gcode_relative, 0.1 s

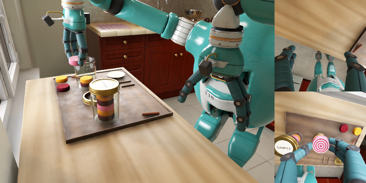R 562 -313 177, 0 -9 -100, -12 -99 9, 38, tips 0 -27 145, 12 28 146, -12 28 146. L 463 91 129, 0 0 -100, 0 -100 0, 126, tips 0 75 145, 12 -74 147, -12 -74 147. Base. Camera 857 243 363, -64 -63 -45, -71 71 2

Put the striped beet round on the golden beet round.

T1 G91 G1 X-14.6 Y-18.7 Z1.4 A-0.5 B0.3 C0.0 S23.1
